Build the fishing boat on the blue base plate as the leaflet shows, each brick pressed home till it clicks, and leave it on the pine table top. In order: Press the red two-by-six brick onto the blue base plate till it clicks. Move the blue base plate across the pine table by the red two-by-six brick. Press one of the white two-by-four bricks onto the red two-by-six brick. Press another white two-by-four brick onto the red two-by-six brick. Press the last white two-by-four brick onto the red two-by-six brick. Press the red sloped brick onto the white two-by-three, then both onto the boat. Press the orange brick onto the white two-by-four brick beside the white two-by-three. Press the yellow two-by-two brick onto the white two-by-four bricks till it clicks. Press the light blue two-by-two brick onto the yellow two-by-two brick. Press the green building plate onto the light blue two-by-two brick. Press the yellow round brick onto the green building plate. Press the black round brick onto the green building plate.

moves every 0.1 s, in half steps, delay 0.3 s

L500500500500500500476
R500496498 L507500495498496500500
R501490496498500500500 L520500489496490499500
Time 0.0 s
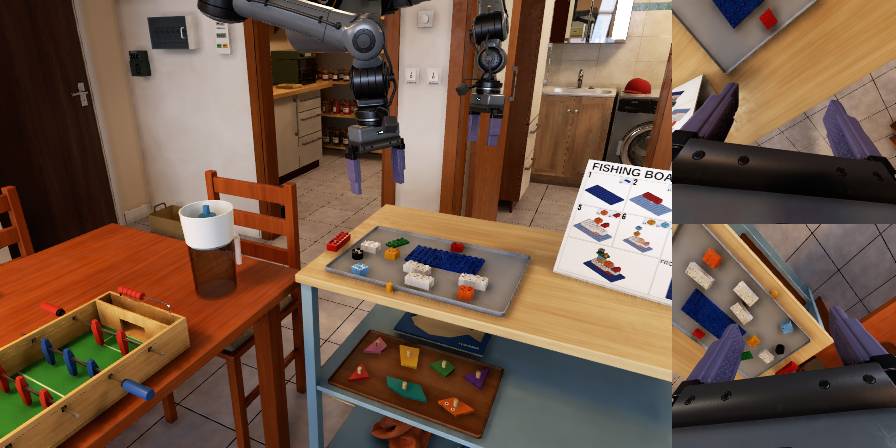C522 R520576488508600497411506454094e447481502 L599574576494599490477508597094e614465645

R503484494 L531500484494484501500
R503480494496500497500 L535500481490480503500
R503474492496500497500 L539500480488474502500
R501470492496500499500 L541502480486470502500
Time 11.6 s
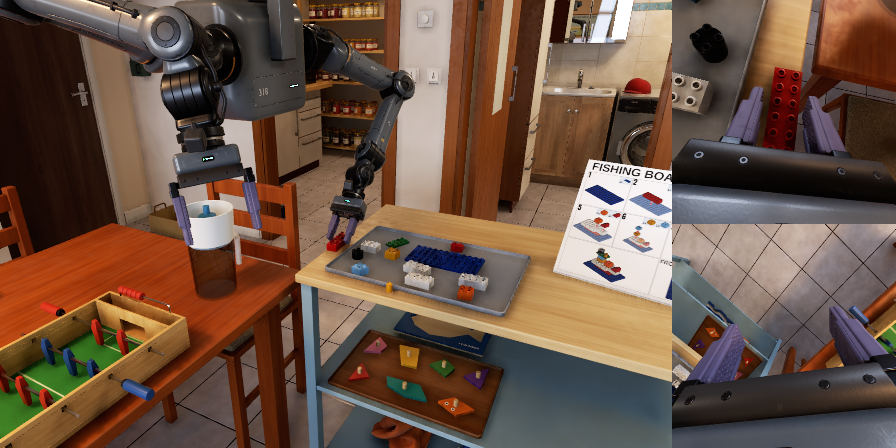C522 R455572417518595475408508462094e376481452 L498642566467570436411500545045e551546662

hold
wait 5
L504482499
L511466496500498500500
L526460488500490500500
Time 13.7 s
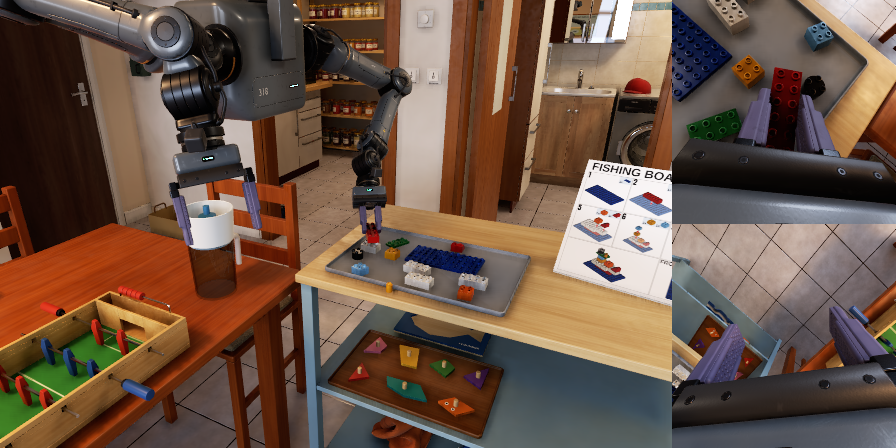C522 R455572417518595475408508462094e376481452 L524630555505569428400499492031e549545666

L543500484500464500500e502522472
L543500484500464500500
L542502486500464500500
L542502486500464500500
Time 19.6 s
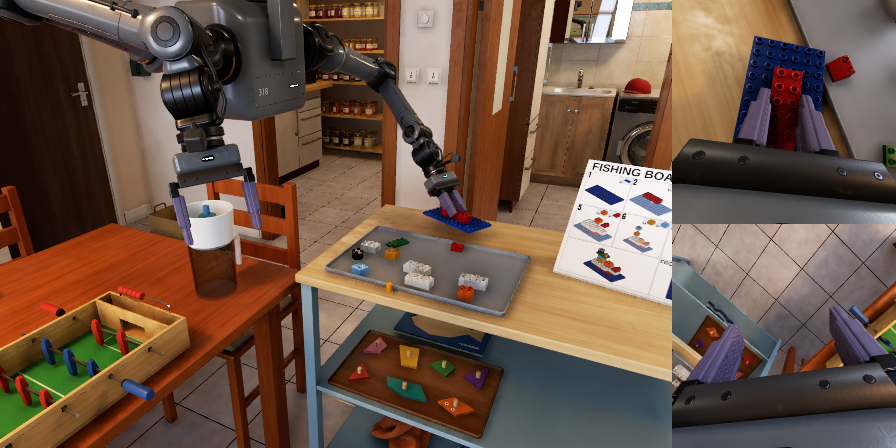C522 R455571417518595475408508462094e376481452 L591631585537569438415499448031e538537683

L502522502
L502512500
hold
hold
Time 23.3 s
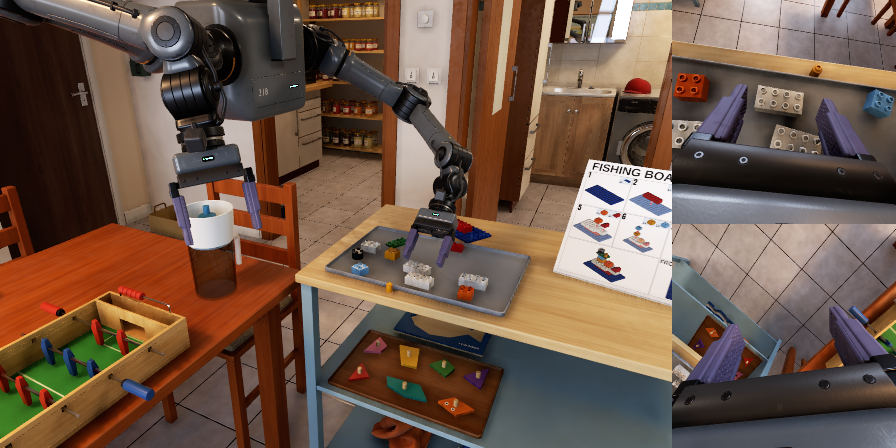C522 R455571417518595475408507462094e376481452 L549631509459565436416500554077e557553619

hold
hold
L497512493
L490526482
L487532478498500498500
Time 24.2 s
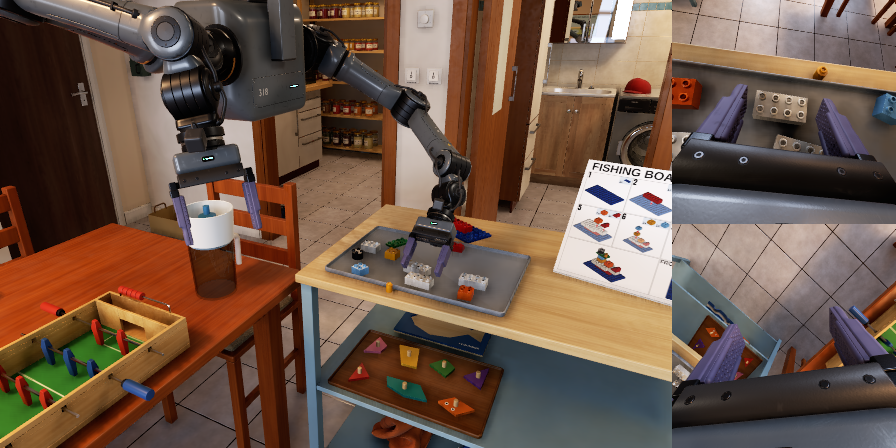C522 R455571417518595475408507462094e376481452 L548636505459565436416500555077e555556614

hold
hold
L500500500500500500460
L500500500500500500460
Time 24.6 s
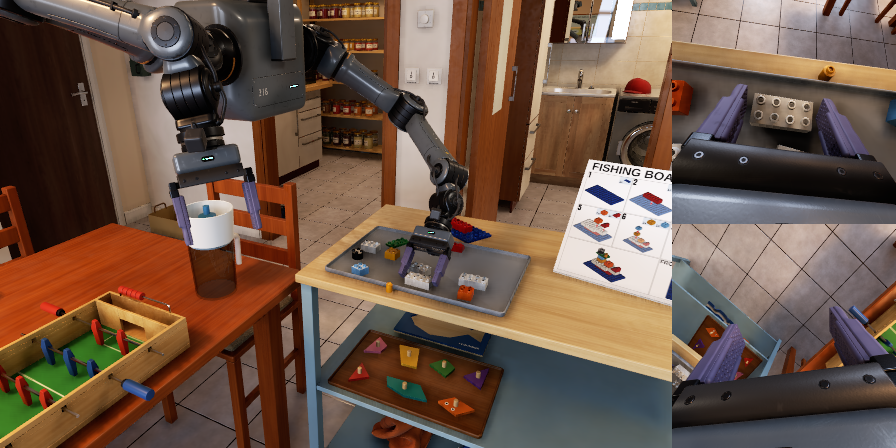C522 R455571417518595475408508462094e376481452 L547641503459565436416501554077e553558611

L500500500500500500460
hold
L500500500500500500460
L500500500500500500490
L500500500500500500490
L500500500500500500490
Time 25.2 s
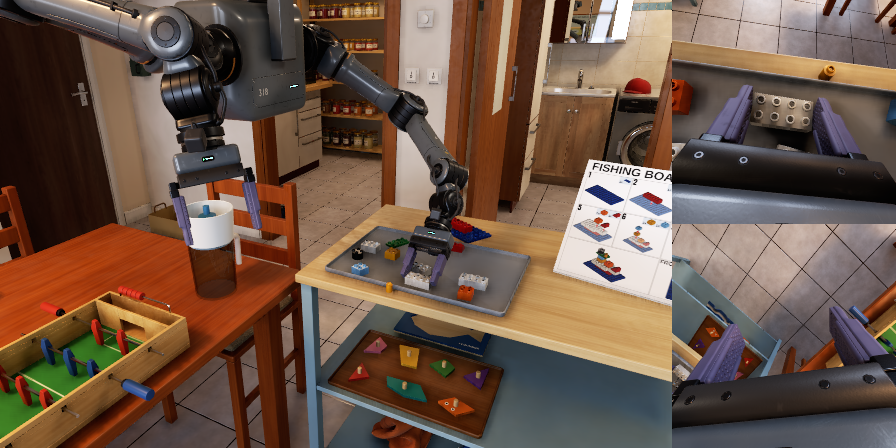C522 R455572417518595475408508462094e376481452 L547641503459565436416501554063e553558611

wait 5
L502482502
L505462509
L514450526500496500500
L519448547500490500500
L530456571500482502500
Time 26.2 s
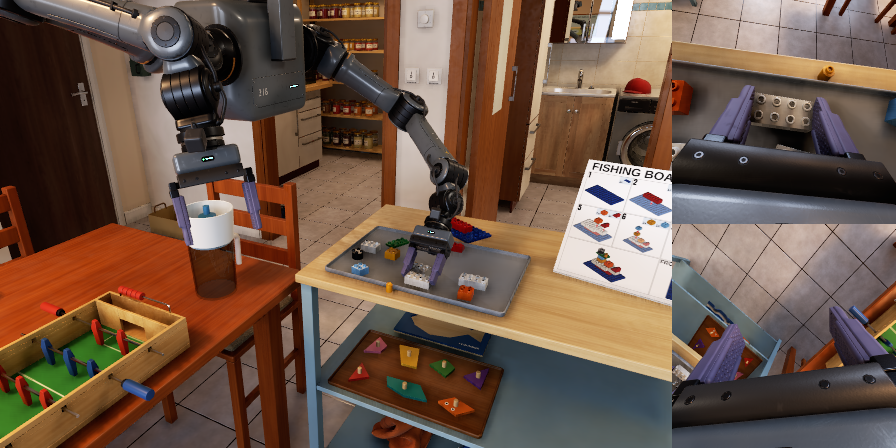C522 R455571417518595475408508462094e376481452 L546639503459565436416501554063e554557611

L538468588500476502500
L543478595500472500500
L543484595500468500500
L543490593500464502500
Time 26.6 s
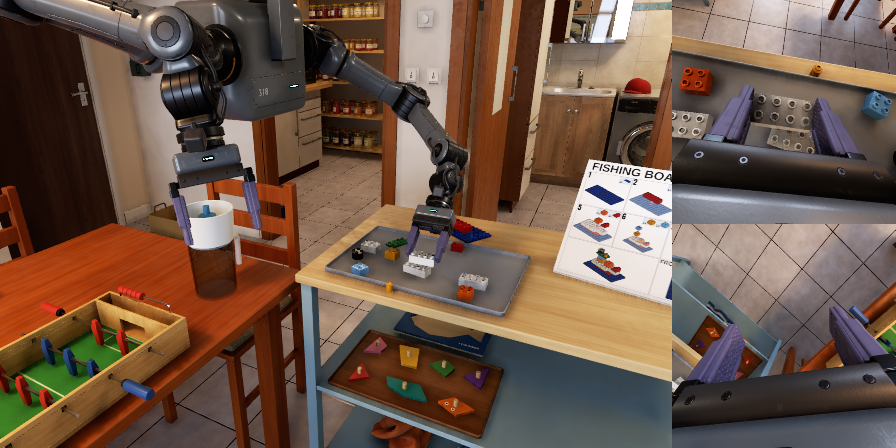C522 R455571417518595475408508462094e376481452 L551628513464565433412501547063e557553627

L543494591500462500500
L543496591498462500500
L542498589498464500500
L542500589500464500500
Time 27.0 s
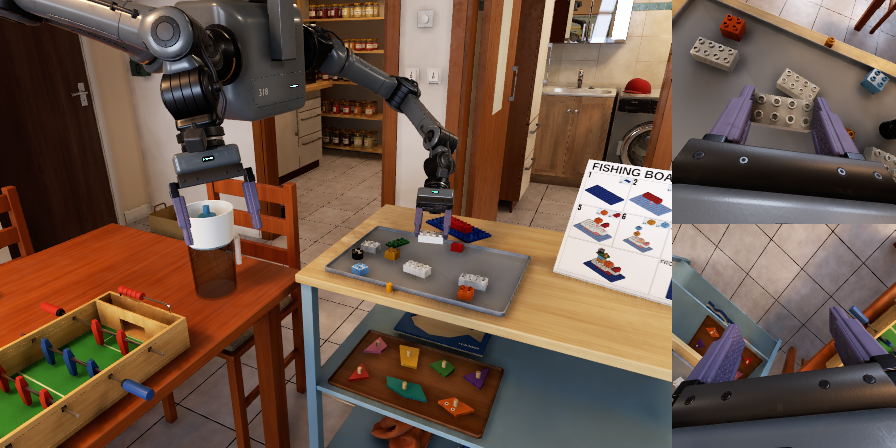C522 R455571417518595476408508462094e376481452 L560624535482565427403500525063e553550653

L542500589500462500500
L545502594500462500500
L544504597500464500500
L546506598500466500500
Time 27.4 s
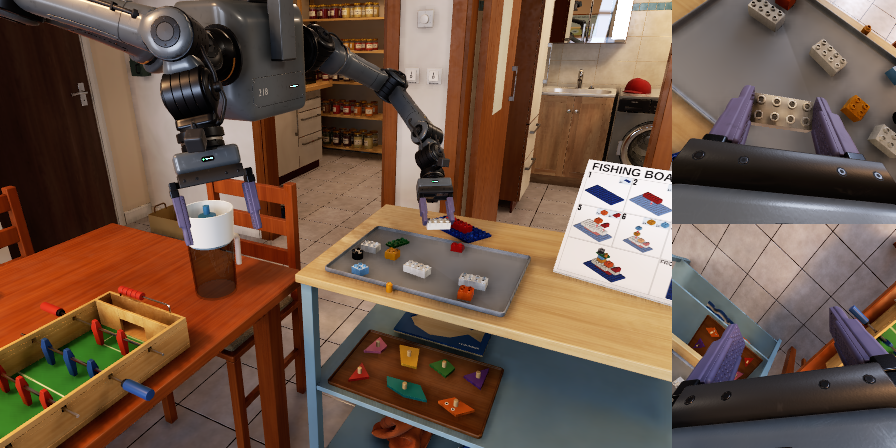C522 R455572417518595476408508462094e376481452 L569624555503565424400501496063e545544672

L546508598500468500500
L543512589500472500500
L537516576500478498500
L529520551500486498500
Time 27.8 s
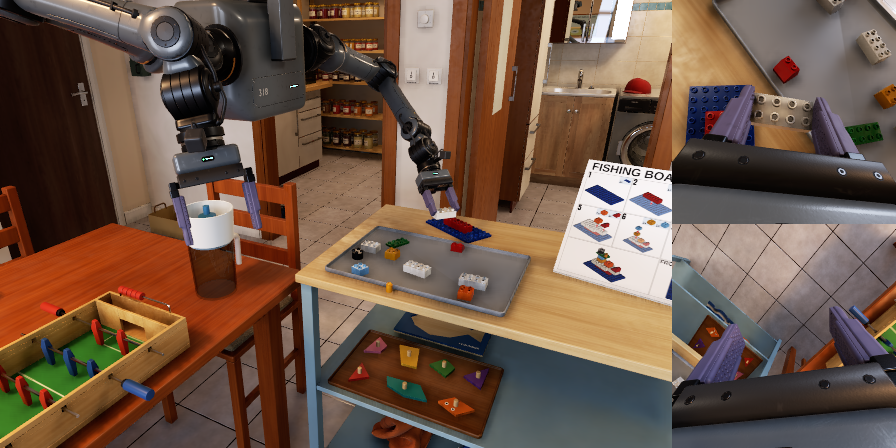C522 R455572417518595476408508462094e376481452 L579624577524565428405500469063e538536684

L518520529500492500500
L510516512
L506510503
L502506500
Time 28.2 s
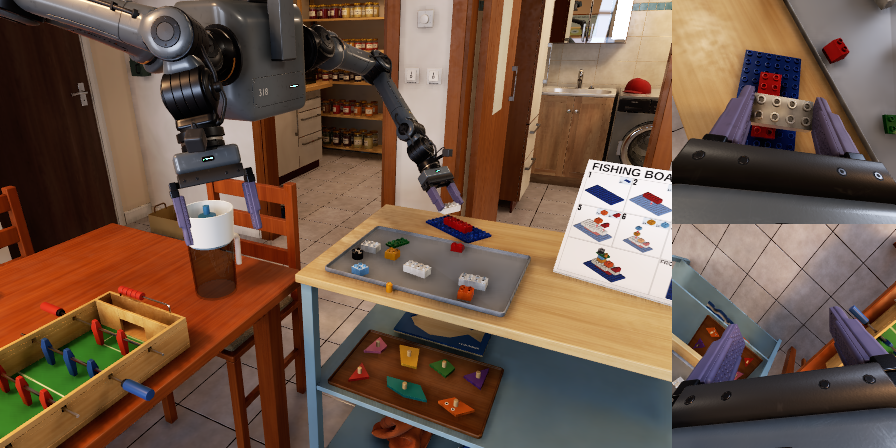C522 R455572417518595475408508462094e376481452 L587628593536565433412501453063e534531689

hold
hold
hold
L511500483
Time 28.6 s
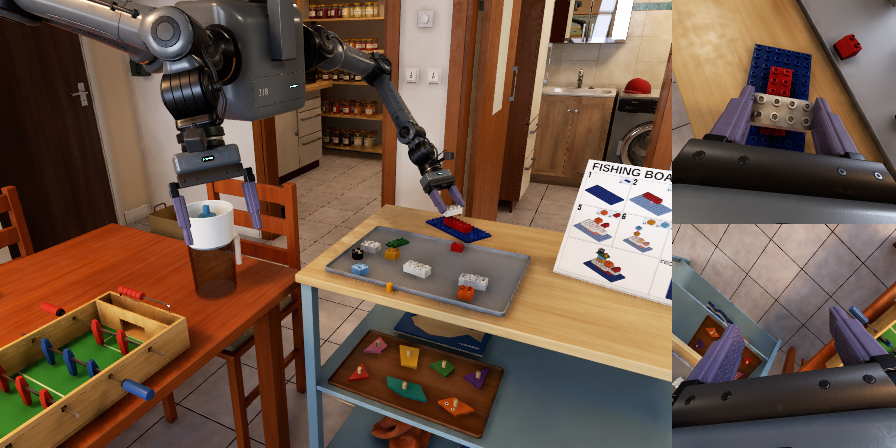C522 R455571417518595475408508462094e376481452 L589630595537565434412501452063e534532688

L521500469
L528502462
L527506466
L518512476
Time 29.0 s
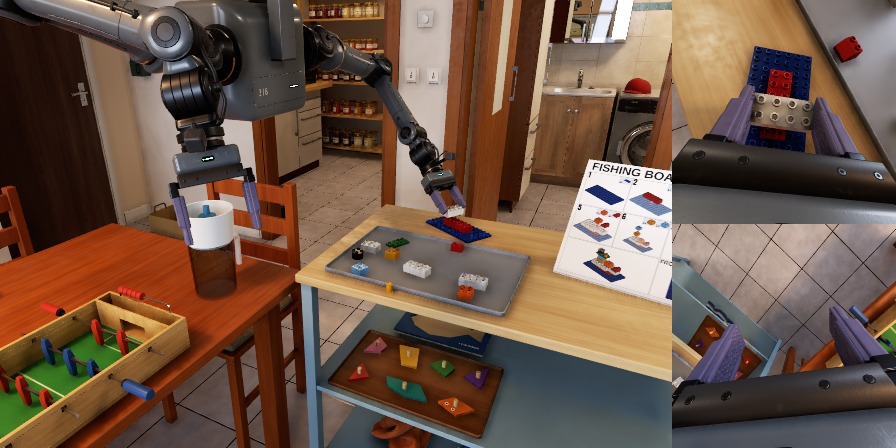C522 R455572417518595475408508462094e376481452 L590630593537565434412501452063e535533687

L508514487
L503512496
L500508500
L500506500
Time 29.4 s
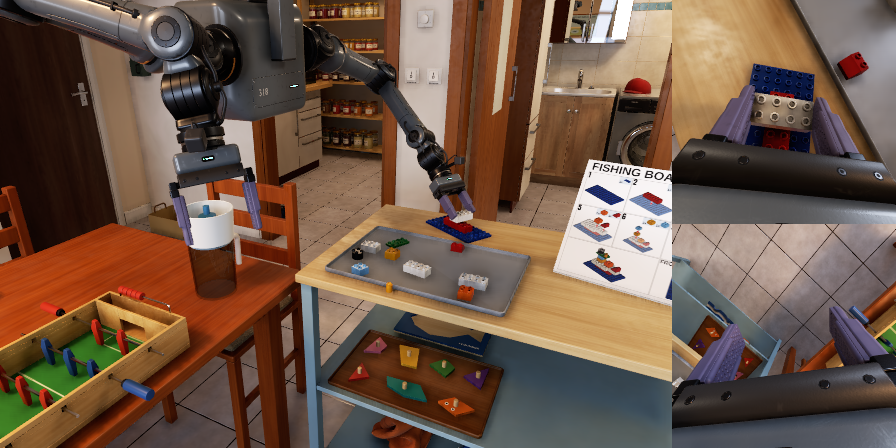C522 R455571417518595475408508462094e376481452 L595632586537565434412501452063e538539683

L500504500
L500504500
L500504500
hold
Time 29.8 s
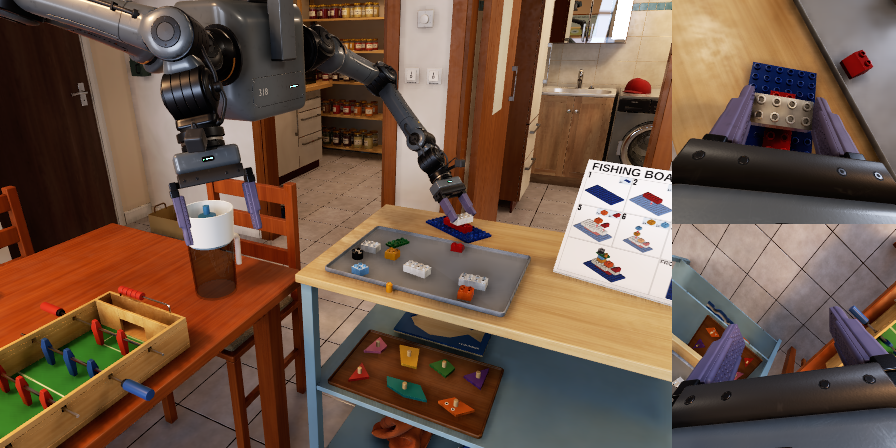C522 R455572417518595475408508462094e376481452 L595634586537565434412501452063e538540682

hold
L496512501
L493520503502500500500
L492524503504500503500
L490524503
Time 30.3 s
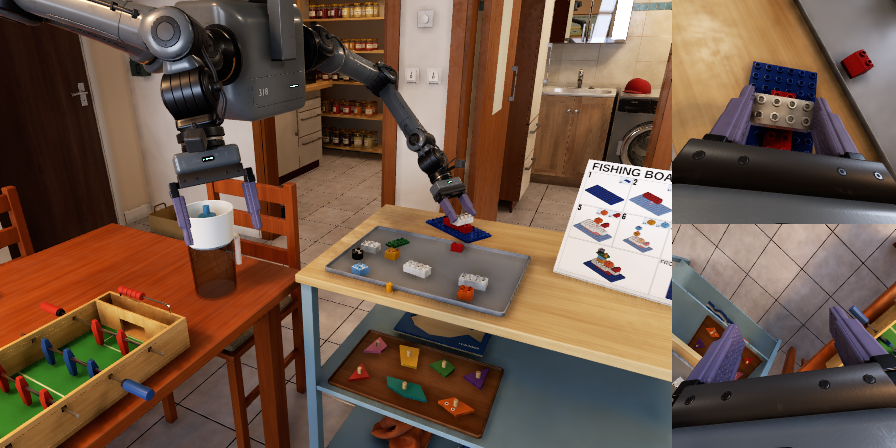C522 R455572417518595475408508462094e376481452 L595634586537565434412501452063e538541682

L489524504
hold
hold
L494512501502500502500
